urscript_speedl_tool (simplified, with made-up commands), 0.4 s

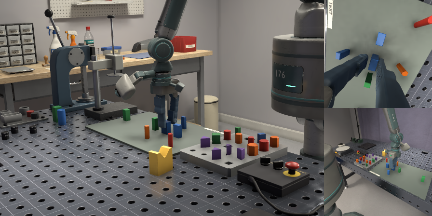R -10 379 1342, 0 100 0, -79 0 -61, 27. Base. Camera 425, -1 24 97, 100 4 0

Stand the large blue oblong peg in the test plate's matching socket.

speedl(in_tool([-0.001, -0.007, 0.005, 0.00, 0.00, 0.00]), a=5)
rq_move(179)
set_base([0.000, 0.000, 0.000])
